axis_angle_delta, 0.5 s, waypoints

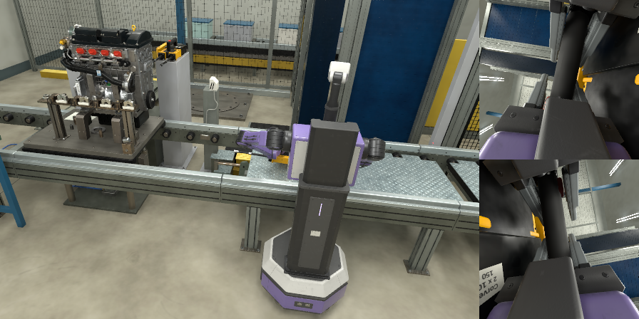R 660 87 168, 85 51 9, -10 -2 100, 37. L 665 145 176, 82 -55 13, 14 -2 -99, 45. Base. Camera -1474 244 1247, 85 10 -51, 14 -99 4

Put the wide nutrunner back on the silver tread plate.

right position: 0.3 0.0 -3.0; rotation: -0.88 0.48 0.00 2.7; gripper: 2.7
left position: 0.3 0.1 -3.3; rotation: 0.39 0.92 -0.06 3.1; gripper: 4.3
base: 0.0 0.0 0.0
